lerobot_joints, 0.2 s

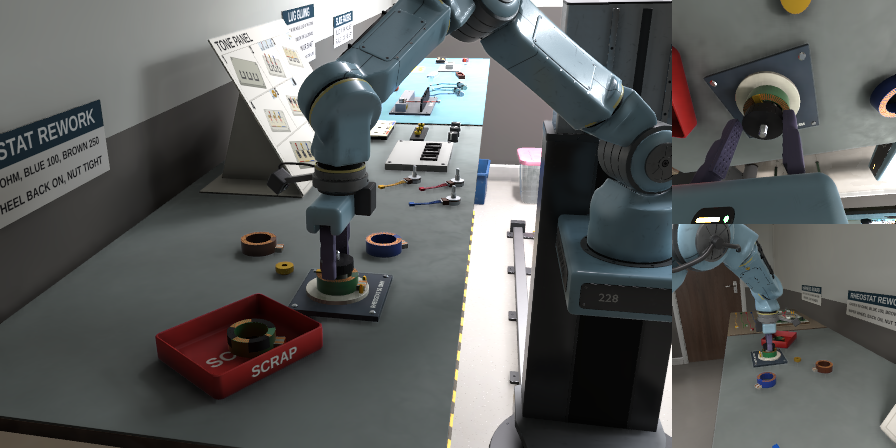R joints 68 47 40 78 -53 77 -133, 472 -434 52, 0 -1 -100, -100 6 0, 49. Torso joints 429. Camera 1278 -254 405, -91 -21 -35, -22 98 -2
{"j1.pos": 68.2, "j2.pos": 46.7, "j3.pos": 39.5, "j4.pos": 78.4, "j5.pos": -52.7, "j6.pos": 77.3, "j7.pos": -133.0, "grip.pos": 68, "t1.pos": 429.2}

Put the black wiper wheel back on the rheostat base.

{"j1.pos": 68.3, "j2.pos": 46.4, "j3.pos": 39.6, "j4.pos": 78.4, "j5.pos": -52.7, "j6.pos": 77.5, "j7.pos": -133.2, "grip.pos": 78, "t1.pos": 429.3}
